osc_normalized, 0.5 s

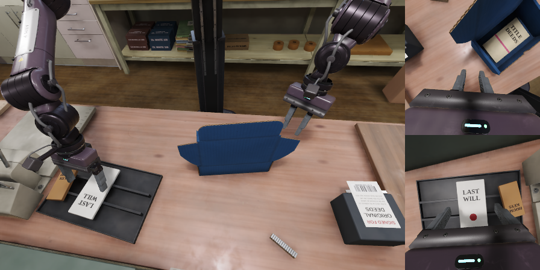R 599 -459 883, 31 -13 -94, -39 -92 0, 104. L 539 163 926, 22 -26 -94, -76 -65 0, 30. Base. Camera 869 -117 1390, -60 2 -80, 12 99 -7

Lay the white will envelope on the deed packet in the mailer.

[-0.001, -0.003, -0.246, -0.001, -0.006, 0.013, -0.83, 0.002, 0.000, -0.001, 0.000, 0.000, 0.000, 0.46, 0.000, 0.000, 0.000]
